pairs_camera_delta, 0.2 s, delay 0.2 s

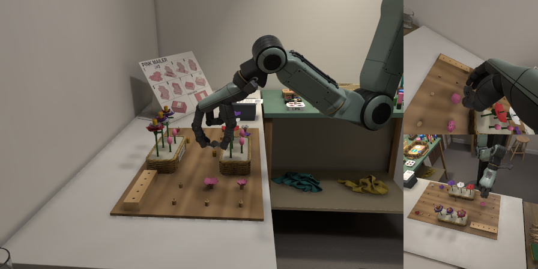R 32 18 925, -1 93 35, -92 -15 37, 33, tips 20 29 149, 31 82 150, 9 81 150, -14 49 75. Base. Camera 1261, -4 -94 -34

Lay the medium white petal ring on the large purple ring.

position x=+23 y=-63 z=+71 rotation rx=+0.0 ry=+0.5 rz=+0.1 grip=-4 thumb thumb_x=+0 thumb_y=+2 thumb_z=+0 index index_x=+0 index_y=+0 index_z=+0 middle middle_x=+0 middle_y=-2 middle_z=-1 ring ring_x=+0 ring_y=+0 ring_z=+0 | base forward=+0 left=+0 turn_left=+0.0
